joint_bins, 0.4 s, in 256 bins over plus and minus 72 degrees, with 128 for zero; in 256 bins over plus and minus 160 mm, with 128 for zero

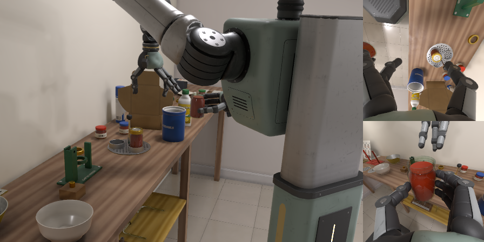R joints 28 58 -52 128 -19 4 144, 454 -6 225, 30 93 -20, 95 -31 0, 47, tips 0 -34 144, 23 31 147, 0 31 146, -23 31 146. L joints 122 22 -120 92 -72 29 24, 569 140 273, 0 0 -100, 68 74 0, 93, tips 0 56 145, 23 -103 129, 0 -55 147, -23 -102 129. Torso joints 689. Base. Camera -691 735 590, 83 -48 -29, -49 -87 4

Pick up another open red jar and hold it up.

128 128 128 128 128 128 128 66 128 128 128 128 128 128 128 128 128 128 128 128 128 128 128 127 128 128 128 189 128 128 128 128 128 128 128 128 128 128 128 128 128 143 111 128
